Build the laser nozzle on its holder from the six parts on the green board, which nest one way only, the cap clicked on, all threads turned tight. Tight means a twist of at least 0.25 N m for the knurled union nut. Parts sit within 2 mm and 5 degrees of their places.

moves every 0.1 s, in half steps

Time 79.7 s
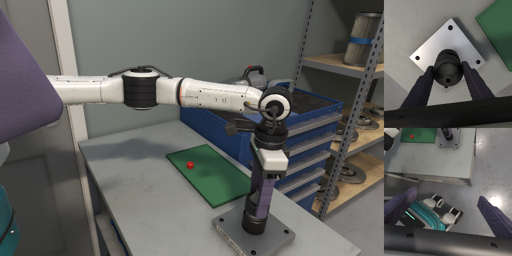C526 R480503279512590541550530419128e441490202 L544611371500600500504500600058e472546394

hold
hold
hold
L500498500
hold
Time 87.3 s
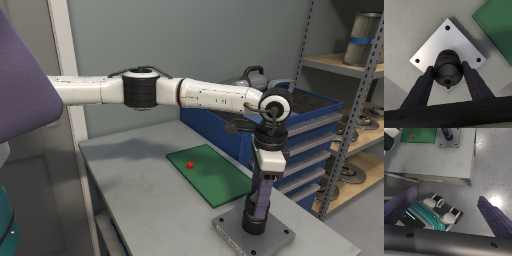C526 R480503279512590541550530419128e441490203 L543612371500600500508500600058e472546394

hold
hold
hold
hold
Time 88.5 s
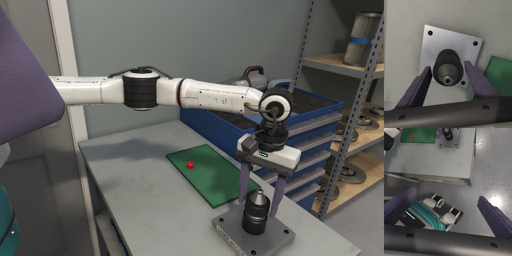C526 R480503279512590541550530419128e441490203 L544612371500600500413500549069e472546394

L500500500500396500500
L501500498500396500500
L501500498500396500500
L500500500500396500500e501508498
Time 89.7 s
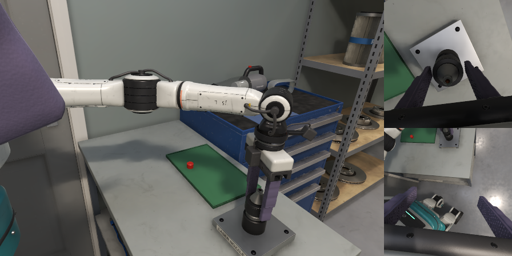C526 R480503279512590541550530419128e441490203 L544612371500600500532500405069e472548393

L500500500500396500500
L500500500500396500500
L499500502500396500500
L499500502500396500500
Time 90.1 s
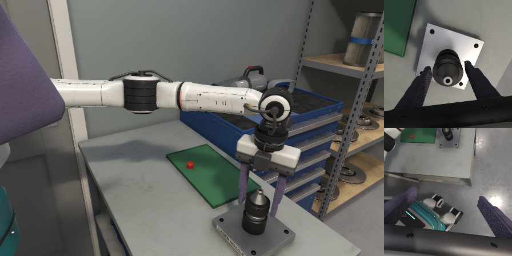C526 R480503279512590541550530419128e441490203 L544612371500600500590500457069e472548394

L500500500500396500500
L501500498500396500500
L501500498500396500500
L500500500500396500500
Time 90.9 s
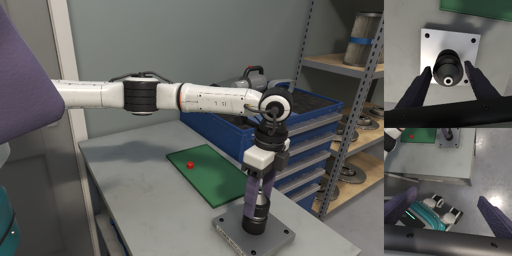C526 R480503279512590541550530419128e441490203 L544612371500600500567500574069e472549393

L500500500500500500479
hold
hold
hold
hold
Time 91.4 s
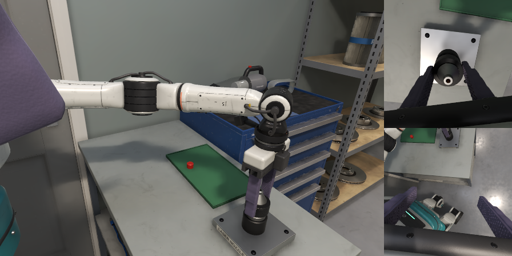C526 R480503279512590541550530419128e441490203 L544612371500600500567500574058e472549393

hold
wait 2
L500500500500546500500
L500500500500592500500
L500500500500608500500
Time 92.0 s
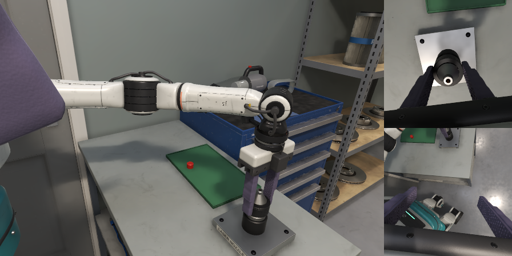C526 R480503279512590541550530419128e441490203 L544612371500600500588500547058e472549393

L500500500500608500500
L500500500500608500500
L500500500498608499500
L500500500498608499500
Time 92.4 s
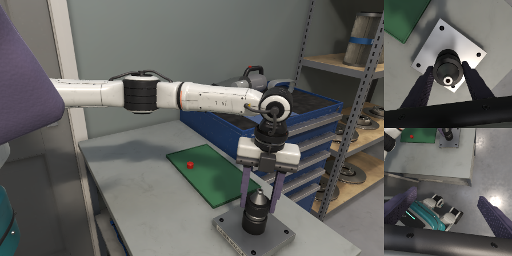C526 R480503279512590541550530419128e441490203 L544612371500600500594500466058e472548393

L500500500500608500500
L500500500501610498500
L500500500501610498500
L500500500500608500500
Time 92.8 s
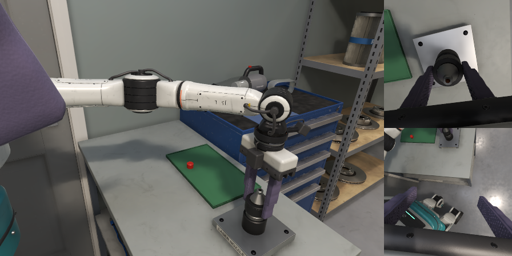C526 R480503279512590541550530419128e441490203 L544612371500600500538500407058e472548394

L500500500500608500500
L500500500498608499500
L500500500500608500500
L500500500500608500500
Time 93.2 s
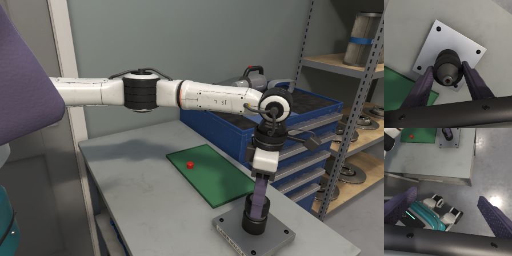C526 R480503279512590541550530419128e441490203 L544612371500600500457500410058e472547394

L500500500500608500500
L500500500500610500500
L500500500500610500500
L500500500500608500500
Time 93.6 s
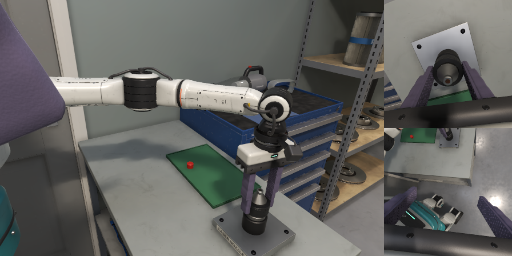C526 R480503279512590541550530419128e441490203 L544612371500600500404500471058e472547394

L500500500500608500500
L500500500500608500500
L500500500500608500500
L500500500500608500500
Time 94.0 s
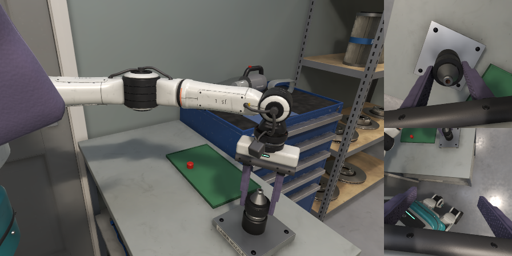C526 R480503279512590541550530419128e441490203 L544612371500600500414500551058e472546394

L500500500500608500500
L500500500500608500500
L500500500500606500500
L500500500500586500500
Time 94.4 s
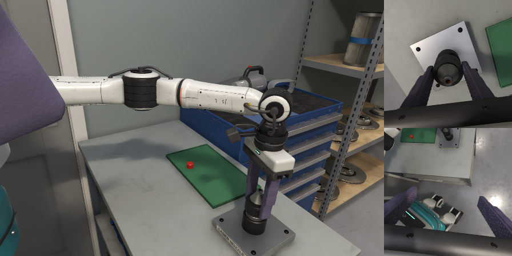C526 R480503279512590541550530419128e441490203 L544612371500600500479500598058e472546394

L500500500500562500511
L500500500500532500500
L500500500500510500500
hold
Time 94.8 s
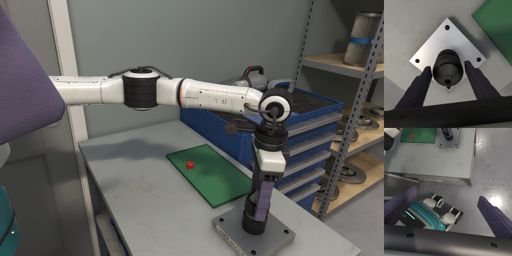C526 R480503279512590541550530419128e441490203 L544612371500600500508500600069e472546394

hold
hold
L500500500500454500500
L500500500500410500500
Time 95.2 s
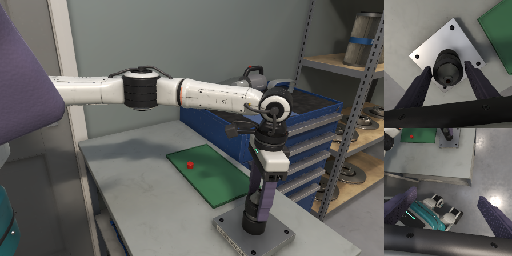C526 R480503279512590541550530419128e441490203 L544612371500600500484500599069e472546394

L500502500500396500500
L500502500500396500500
L500500500500396500500
L500498500500396500500
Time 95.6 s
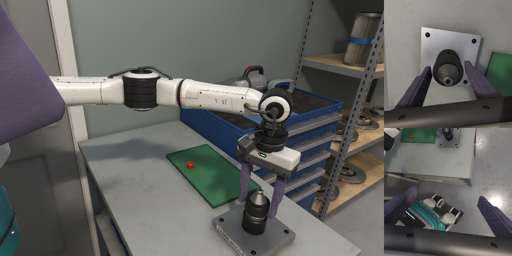C526 R480503279512590541550530419128e441490203 L544612371500600500418500557069e472546394

L500500500500396500500
L500500500500396500500
L500500500498396499500
L500500500498396499500e499508504
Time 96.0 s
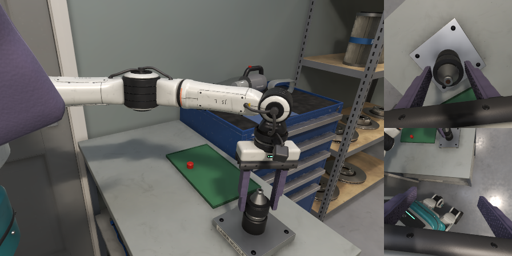C526 R480503279512590541550530419128e441490203 L544612371500600500400500491069e472546394

L499500502500396500500
L500502500500396500500
L501500498500394500500
L500500500500394500500
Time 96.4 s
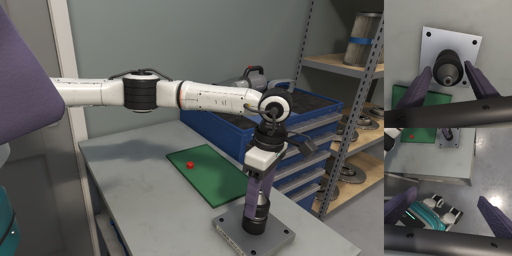C526 R480503279512590541550530419128e441490203 L544612371500600500446500416069e472548394

L500500500500396500500
L500500500500396500500
L500500500500396500500
L500500500500396500500
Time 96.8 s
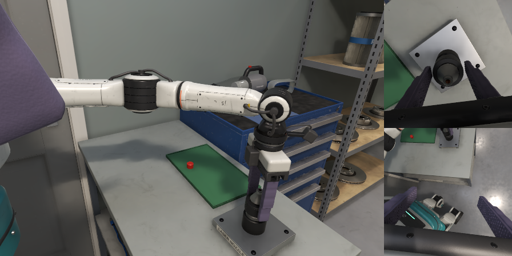C526 R480503279512590541550530419128e441490203 L544612371500600500523500403069e472548394

L500500500500396500500
L500500500500396500500
L500500500500396500500
L500500500500396500500
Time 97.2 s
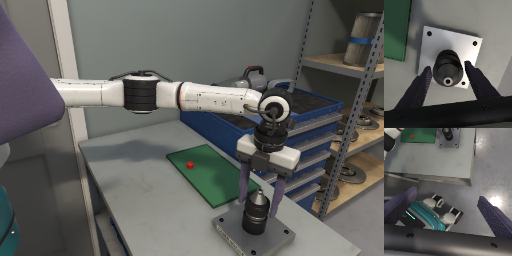C526 R480503279512590541550530419128e441490203 L544612371500600500586500449069e472548394

L500500500500396500500
L498500499500396500500
L498500499499396502500
L500500500499396502500
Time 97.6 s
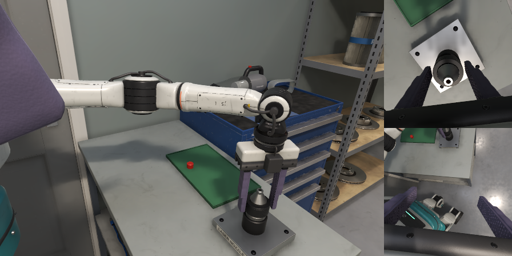C526 R480503279512590541550530419128e441490203 L544612371500600500597500526069e472549394

L500500500500396500500
L500500500500402500500
L499500502500440500500
L500502500500480500500
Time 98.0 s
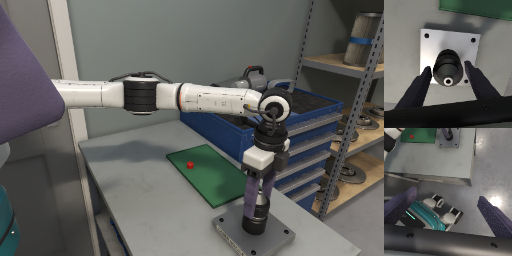C526 R480503279512590541550530419128e441490203 L544612371500600500567500574069e472549394

hold
L500500500500500500479
hold
hold
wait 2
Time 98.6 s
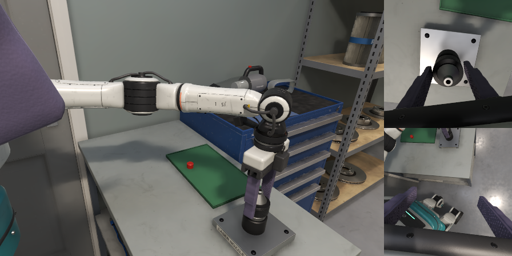C526 R480503279512590541550530419128e441490203 L544612371500600500567500574066e472549394

hold
hold
hold
L500500500500546500500
L500500500500594500500
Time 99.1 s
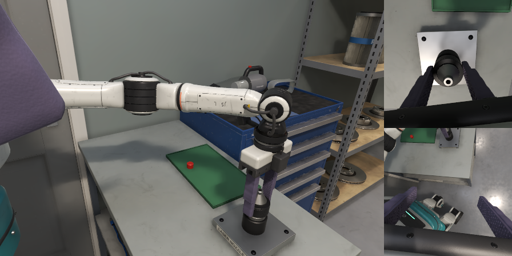C526 R480503279512590541550530419128e441490203 L544612371500600500583500556058e472549394

L500500500500608500500
L500500500500608500500
L500500500500608500500
L500500500500608500500
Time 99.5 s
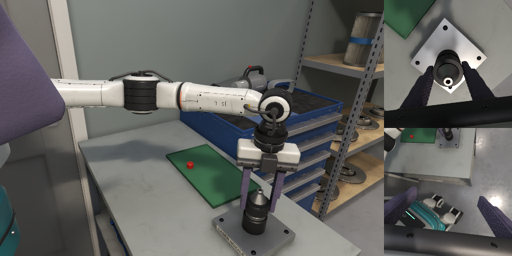C526 R480503279512590541550530419128e441490203 L544612371500600500597500476058e472548394

L500500500500608500500
L500500500500608500500
L500500500500608500500
L500500500500610500500
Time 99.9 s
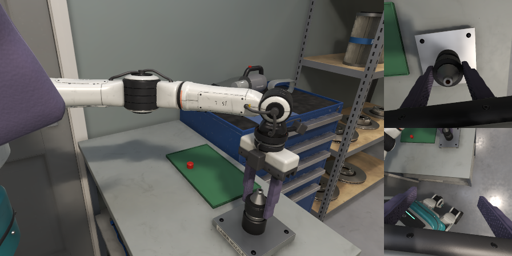C526 R480503279512590541550530419128e441490203 L544612371500600500557500418058e472548393

L500500500500610500500
L500500500500608500500
L500500500500608500500
L500500500500608500500
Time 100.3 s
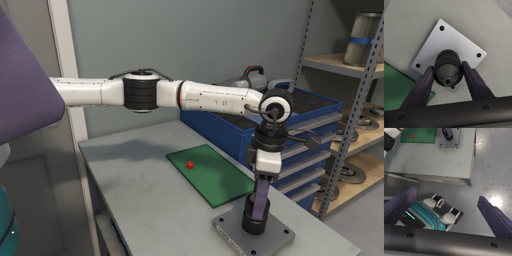C526 R480503279512590541550530419128e441490203 L544612371500600500467500406058e472547393

L500500500500608500500
L500500500498608499500
L500500500498608499500
L499500502500610500500
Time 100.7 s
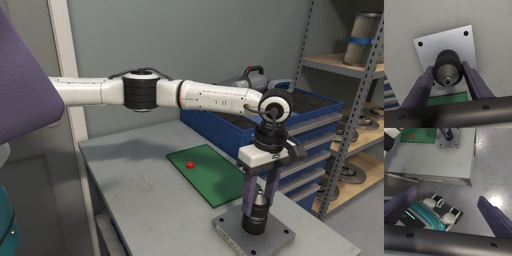C526 R480503279512590541550530419128e441490203 L544612371500600500408500461058e472547394

L499500502500610500500
L499500502500608500500
L499500502500608500500
L500500500500608500500
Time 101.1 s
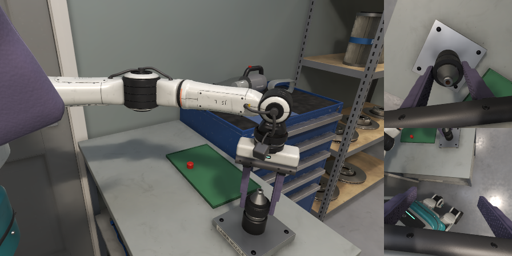C526 R480503279512590541550530419128e441490203 L544613371500600500409500542058e472547394

L500500500500608500500
L500500500501608498500
L502500501501608498500
L502500501500606500500
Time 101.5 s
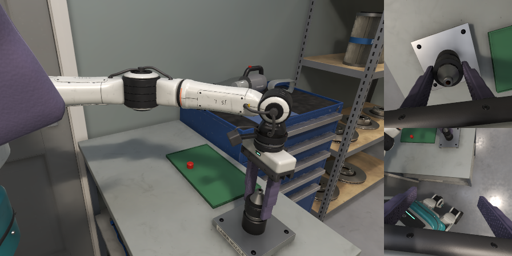C526 R480503279512590541550530419128e441490203 L544613371500600500470500595058e472546394

L502500501500586500500
L502500501500562500511
L500500500500532500500
L500500500500510500500
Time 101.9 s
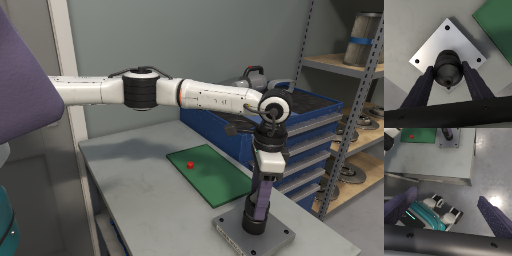C526 R480503279512590541550530419128e441490203 L544613371500600500508500600058e472546394

hold
hold
hold
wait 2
L500500500500454500500
